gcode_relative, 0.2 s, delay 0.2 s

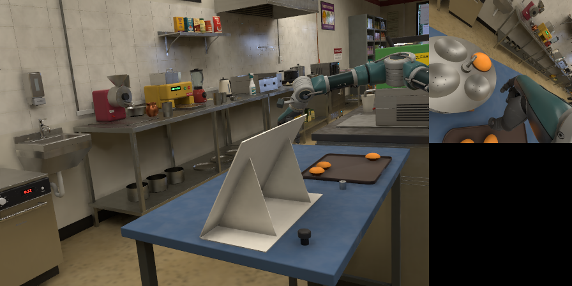R 662 -356 133, -8 -11 -99, 91 -42 -2, 44, tips 15 6 124, 15 87 126, 7 44 74, -10 41 66, -21 39 60. Base. Camera 63 1018 440, 56 -80 -20, -83 -55 -9

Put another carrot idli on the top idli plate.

G91 G1 X-30.6 Y-19.2 Z-23.3 A-4.5 B2.0 C-5.2 S44.1
